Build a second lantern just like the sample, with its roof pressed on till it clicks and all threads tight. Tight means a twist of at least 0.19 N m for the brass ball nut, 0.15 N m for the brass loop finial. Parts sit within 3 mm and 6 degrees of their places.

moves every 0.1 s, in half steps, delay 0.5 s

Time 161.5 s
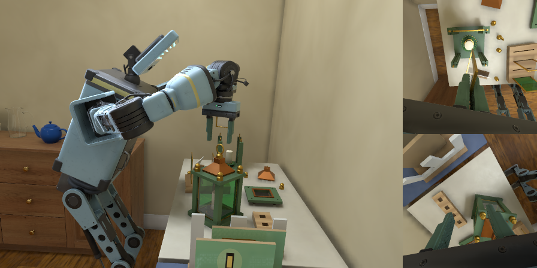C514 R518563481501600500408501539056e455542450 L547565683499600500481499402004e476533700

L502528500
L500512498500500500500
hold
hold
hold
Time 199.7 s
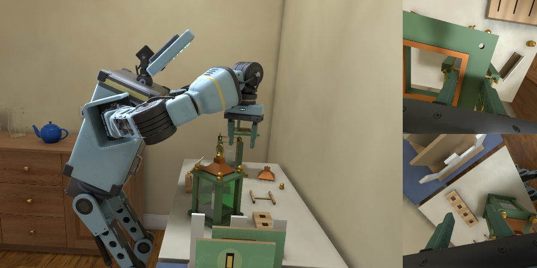C514 R535563471501600500408501538056e472542440 L551596664499600500400499501039e484550700

L500510502
L500502500
hold
hold
L490500501
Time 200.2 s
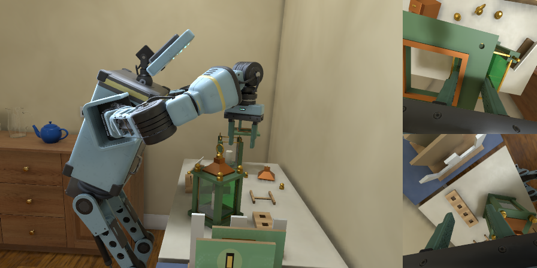C514 R535563471501600500408501538056e472542440 L554601675499600500400499501039e482551702

L476502504
L459502508
L445502509
L439502512
L441504511
L451506509
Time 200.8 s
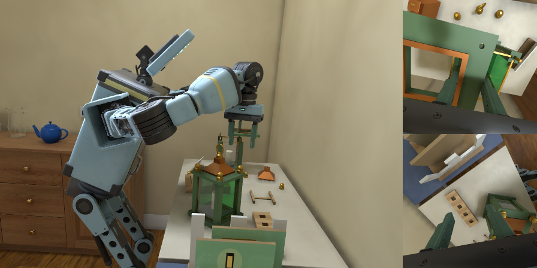C514 R535563471501600500408501538056e472542440 L553602675500600501400500501039e480552703

L462506505
L478510502
L492512501
L500508500
hold
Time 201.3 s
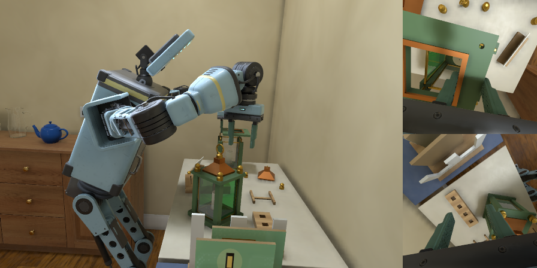C514 R535563471501600500407501538056e472542440 L538603678500600501400500501039e468553711

hold
hold
L500502500
L500506500
L500510500
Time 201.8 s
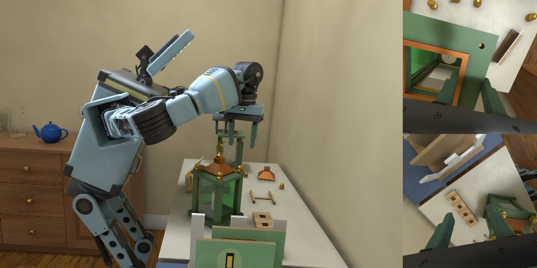C514 R535563471501600500408501538056e472542440 L534605678499600500400499501039e465554712

L500510500
L500510500
L500510500
L500510500
L500510500
L500510500
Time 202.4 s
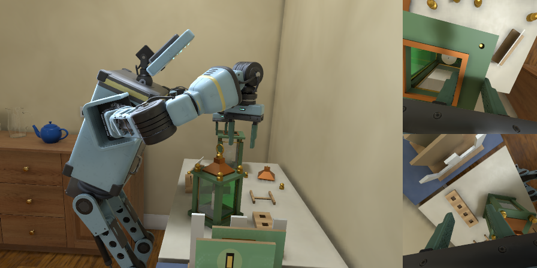C514 R535563471501600500408501538056e472542440 L534607678500600500400499501039e465555712

L500510500
L500510500
L500510500
L500508500
L500504500
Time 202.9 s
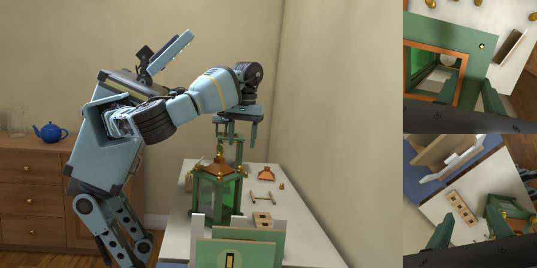C514 R535563471501600500408501538056e472542440 L534610678499600501400499501039e465556712

hold
hold
L500500500
hold
hold
hold
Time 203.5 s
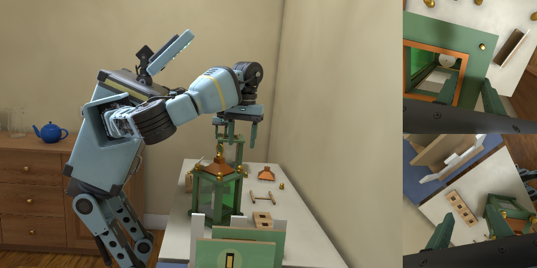C514 R535563471501600500408501538056e472542440 L534612678500600501400499501039e465556712

L500500500500500500516
hold
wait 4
L500490500
L500474500
L500446500500498500500
